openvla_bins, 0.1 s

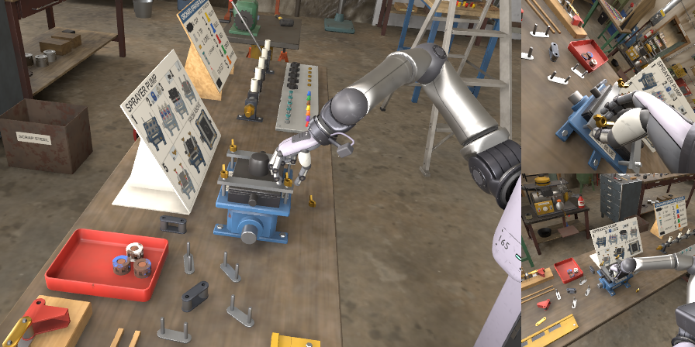R 60 13 977, -8 85 52, -99 -13 5, 25, tips 13 21 104, 20 59 106, 6 58 105, -8 35 49. Base. Camera 677, 8 -85 -52

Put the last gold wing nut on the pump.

129 127 127 128 128 128 86 128 128 128 128 128 128 128 128 128 128 127 130 128 128 128
